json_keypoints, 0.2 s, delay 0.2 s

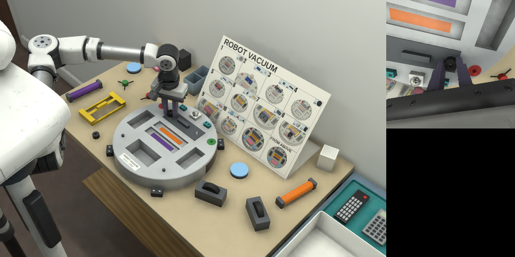R 711 -24 878, 0 0 -100, -30 95 0, 22. Base. Camera -98 -742 1906, 55 42 -72, 61 -79 0
{"arm": {"points": [711.0, -24.1, 997.6, 717.1, -44.5, 877.6, 704.4, -4.1, 877.6]}, "base": [0.0, 0.0, 0.000]}

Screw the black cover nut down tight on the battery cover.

{"arm": {"points": [710.9, -24.2, 997.6, 719.1, -51.8, 877.7, 702.4, 3.0, 877.6]}, "base": [-0.2, 0.1, 0.000]}
